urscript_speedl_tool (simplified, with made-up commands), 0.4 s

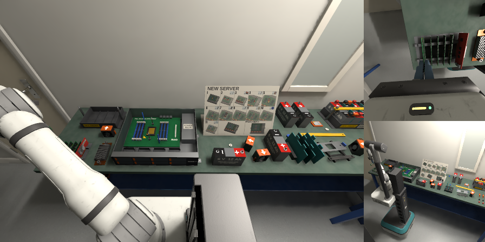R -697 591 467, 0 100 0, 100 0 -1, 3. Base. Head -90 46. Camera 737, 0 72 70, 100 0 0

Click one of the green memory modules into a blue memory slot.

speedl(in_tool([0.080, 0.218, -0.027, 0.01, 0.01, 0.00]), a=5)
rq_move(254)
set_base([0.000, 0.000, 0.000])
set_head([0.00, 0.00])
